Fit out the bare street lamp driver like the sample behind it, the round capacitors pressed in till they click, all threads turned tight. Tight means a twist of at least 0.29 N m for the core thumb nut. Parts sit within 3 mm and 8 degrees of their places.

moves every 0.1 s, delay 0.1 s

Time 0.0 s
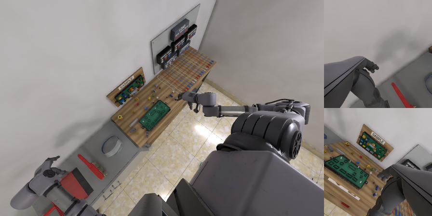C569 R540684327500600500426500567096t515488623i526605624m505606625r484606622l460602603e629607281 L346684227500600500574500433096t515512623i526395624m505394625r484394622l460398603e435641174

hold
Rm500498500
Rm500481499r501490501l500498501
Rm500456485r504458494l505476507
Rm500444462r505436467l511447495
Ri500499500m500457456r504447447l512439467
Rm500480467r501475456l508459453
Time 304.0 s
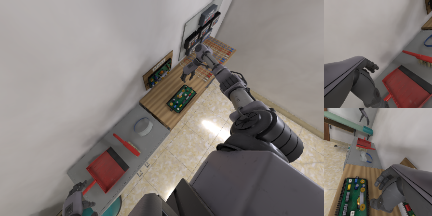C569 R551683379505599484405499468033t514523625i523571625m505570626r489540566l473537560e588618322 L404674195491600499563504422096t515512623i526395624m505394625r484394622l460398603e465620106

hold
hold
L500499500
hold
hold
B503498500
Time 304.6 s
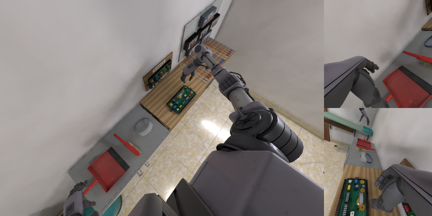C568 R553687382505599484405499468033t514523625i523571625m505570626r489540566l473537560e588620325 L406677198491600499563504422096t515512623i526395624m505394625r484394622l460398603e468623110

B513491500
B526481499
B537472499
B542468498
B541469499
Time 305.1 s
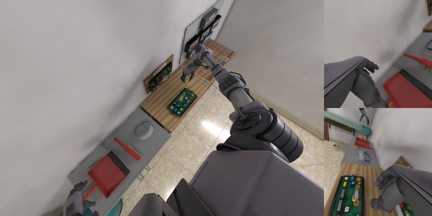C569 R549680385505599484405499468033t514523625i523571625m505570626r489540566l473537560e585613328 L403670201491600499563504422096t515512623i526395624m505394625r484394622l460398603e466617113

B534475499
B523483499
hold
hold
hold
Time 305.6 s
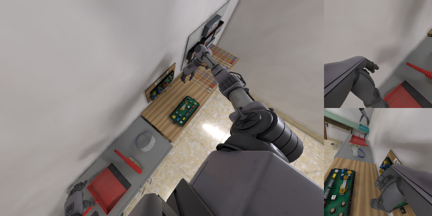C568 R552683382505599484405499469033t514523625i523571625m505570626r489540566l473537560e587616324 L404673199491600499563505422096t515512623i526395624m505394625r484394622l460398603e467620110

hold
hold
hold
hold
R500501499500498500500t501501500i500499500
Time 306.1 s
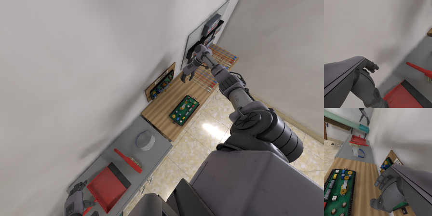C568 R552683382505599484405499469033t514523625i523571625m505570626r489540566l473537560e587616324 L404673198491600499563504422096t515512623i526395624m505394625r484394622l460398603e467620110

R501508493501490500500t501498500i500502500m500502500
R502517486502481501500
R503527477503470502500
R504532472504462502500
R504535469504459503500
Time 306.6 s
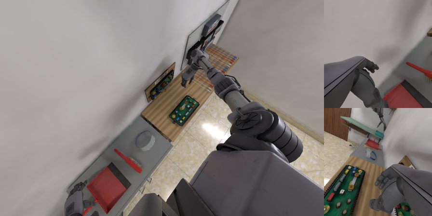C568 R553691375507599489420499440036t515521625i523573626m505572626r489540566l473537560e583619323 L404673198491600499563504422096t515512623i526395624m505394625r484394622l460398603e467620110

R505536469503458503500
R506536469502457503500
R505535469502458504500
R506534470501459504500
R506534472500461504500
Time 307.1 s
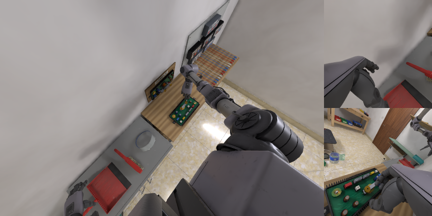C568 R556710360504600499483500401037t515521625i523573626m505572626r489540566l473537560e573631315 L404673198491600499563504422096t515512623i526395624m505394625r484394622l460398603e467620110

R503528480500472503500
R502519489500484501500
R502510496500493500500
hold
hold
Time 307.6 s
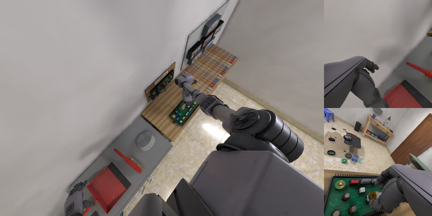C568 R557720352500600499519499402037t515521625i523573626m505572626r489540566l473537560e567638307 L404673198491600499563504422096t515512623i526395624m505394625r484394622l460398603e467620110

hold
R499507500t500506500i500496500m500495500
R500514500t500507500i499494500m500494500
R499514500t500507500m500494500
R500510501t500506500i499494500m500494500
R500506501501502500500t500506500i499494500m500494500
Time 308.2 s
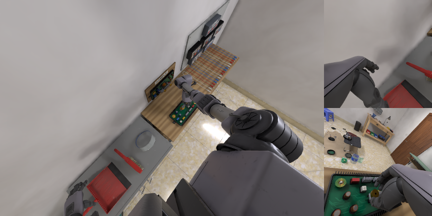C568 R557724352500600499519499402025t515527625i522568626m505567626r489540566l473537560e562637309 L404673198491600499563504422096t515512623i526395624m505394625r484394622l460398603e467620110

R500502500501504500500t500503500i499494500m500494500
R501500500500507500500t500500499m500499499
R500500500500510500500t500507498i500497499m500496498l500500499
R500500500500519500500t501514496i500496498m500494497r500500497l500500498
R500500500500530500500t502515496i500495498m500493497l500500497
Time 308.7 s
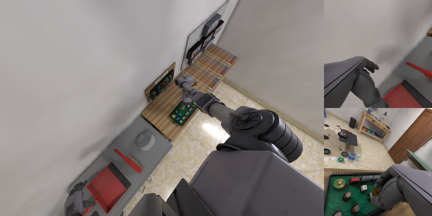C568 R557726352500600500509500400019t515529625i522563626m505563626r489540566l473537559e562636310 L404673198491600499563504422096t515512623i526395624m505394625r484394622l460398603e467620110

R500500500500543500500t502513497i500496499m500495498r500500497
R500500500500554501500t502513496i500495498m500494497r500500497l500500498
R500500500501559501500t502513496i500494498m500493497l500500498
R499500500501561501500t502514496i499493498m500492497r500500497l500500498
R499500499500561501500t502514496i499492498r500501497l500500498
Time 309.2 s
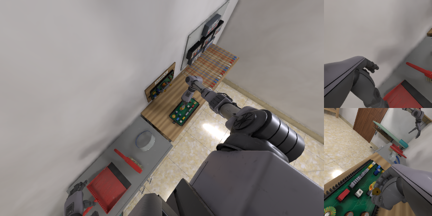C568 R557726352501600500435501424017t515532624i522564625m505563625r489540561l473538556e583634307 L404673198491600499563504422096t515512623i526395624m505394625r484394622l460398603e466620110

R499500500500561501500l500501498
R499500500501555501500r500501497l500501498
R499500500501548501500
R499500500501544501500r500501498l500501498
R499500501502540501500
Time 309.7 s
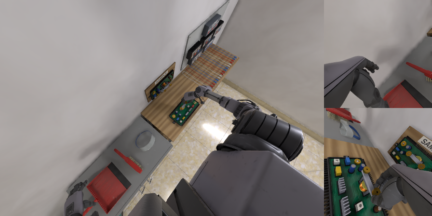C568 R556726352501600499401502515017t516531624i522563625m505562625r488541557l473538553e609629293 L404673198491600499563504422096t515512623i526395624m505394625r484394622l460398603e466620110

R499500501502538501500
R499500501501536500500
R499500501501536500500m500494498r500501500l500501499
R499500501501536500500
R499500501501536500500
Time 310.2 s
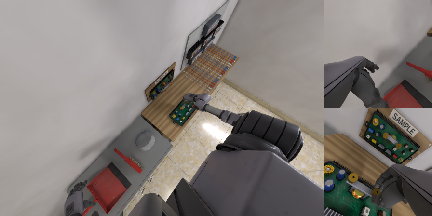C569 R556726352500600499433501574017t516531625i522563625m505562625r488542556l472539551e610635277 L404673198491600499563504422096t515512623i526395624m505394625r484394622l460398603e467620110

R499500502501540500500
R499500502501547500500
R500500502501555499500
R500500502500558499500
R500500502500560499500
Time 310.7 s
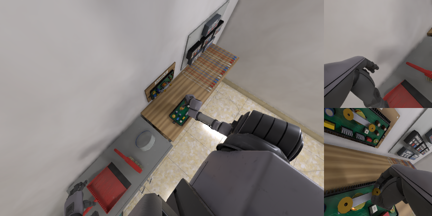C569 R556726352500600500506500600017t515531625i522562625m505562625r488543556l472540551e598644267 L404673198491600498563504422096t515512623i526395624m505394625r484394622l460398603e467620110

R501500502500562499500
R501500502500563499500
R501500501500561499500
R501500501499561499500
R501500501499561499500
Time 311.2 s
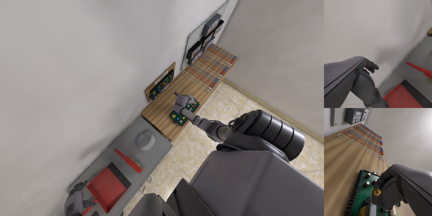C569 R556726353499600501591501541017t515530625i522562625m505562625r488543556l472540551e574650276 L404673198491600499563504422096t515512623i526395624m505394625r484394622l460398603e467620110

R501500501499561499500
R501500500499560500500
R501500500498551500500
R501499500498530500500
hold
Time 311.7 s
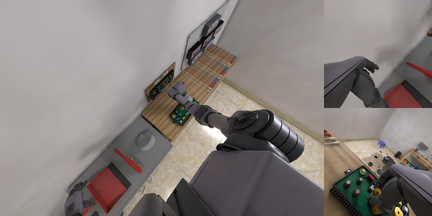C568 R557726353500600501581500442017t514531624i522562625m505562626r488543556l472540551e559644297 L404673198491600499563505422096t515512623i526395624m505394625r484394622l460398603e467620110

hold
hold
R501500500500498500500t502510498i500496499m500495499
R501500500500494500500t500502500i500499500m500499500
R501500500500481500500t500499500i500501500m500501500
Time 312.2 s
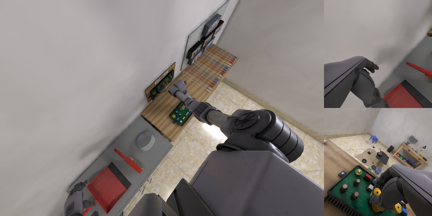C568 R557726353500600500576500435017t514531625i522562625m505563626r488543556l472540551e558643299 L404673198491600499563504422096t515512623i526395624m505394625r484394622l460398603e467620110

R500500500500466500500
R500501500500452500500t500500499i500501500m500501500
R499501500500443500500t500499500i500502500m500501500
R499501499500439500500t500496500i500505500m500504500
R500501498500438500500t500495500i501506500m500506499r500498504l500499504
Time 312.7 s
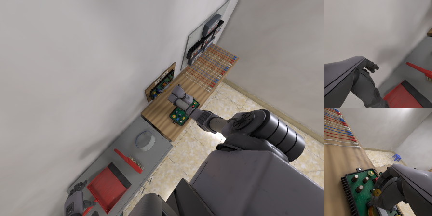C568 R557726353500600500600500495021t515528625i522563625m505565626r488543556l472540551e565648286 L404673198491600499563504422096t515512623i526395624m505394625r484394622l460398603e467620110

R500500499500438500500m500504499r500499505l501498505
R499500500500439500500t500499499r500499505l501498506
R499500500500439501500r500499506l500499505
R500500499500438501500t500501500
R500500499500438501500r500499504l500500502
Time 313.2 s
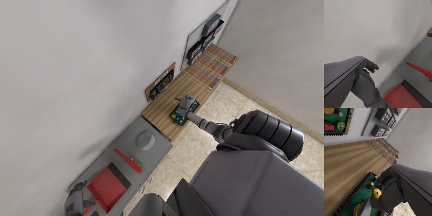C568 R556726353501600499549500587030t515524624i522569625m505569625r489541562l473538557e587648268 L404673198491600499563504422096t515512623i526395624m505394625r484394622l460398603e466620110

R499500499500441502500l500500501
R499499500500449502500
R500498500501458502500l500500501
R500499500500462501500
R501500500499464501500
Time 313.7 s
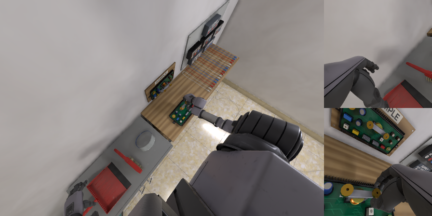C568 R556726352501600500455500589030t515524625i522569625m505569625r489540566l473538559e606639271 L404673198491600499563504422096t515512623i526395624m505394625r484394622l460398603e466620110

R500500501499464501500
R500499501500466501500
R500499500499464500500
R500499500499461500500
R499499500499459501500
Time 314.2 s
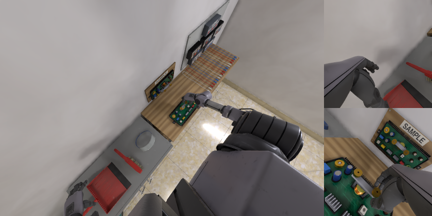C568 R557727352501600501410501544030t515524625i522569625m505569625r489540566l473538560e611631286 L404673198491600499563504422096t515512623i526395624m505394625r484394622l460398603e466620110

R499499500499455501500
R499499500498449500500
R499498500498442500500
R499498500498439500500
R500499500499439500500
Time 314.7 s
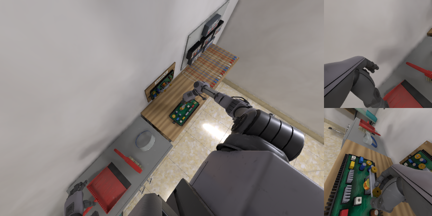C568 R557726352500600501409501459030t515524625i522569625m505569625r489540566l473538560e597632302 L404673198491600499563504422096t515512623i526395624m505394625r484394622l460398603e467620110

R500499500499439499500
R499499499499438498500
R498499499498437498500
R499499500498446498500
R499498500499467498500
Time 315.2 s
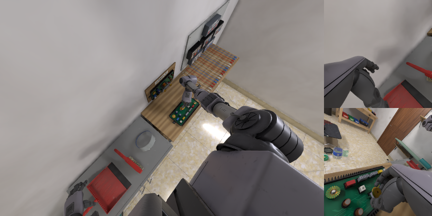C568 R557727352499600501495501400030t515524625i522569625m505569625r489540566l473538560e566636310 L404673198491600498563504422096t515512623i526395624m505394625r484394622l460398603e467620110

hold
R501500500500499499500
R500500500
Rt500503500i500497500m500498500
R500500499500502500500t500506500i500495500m500495500
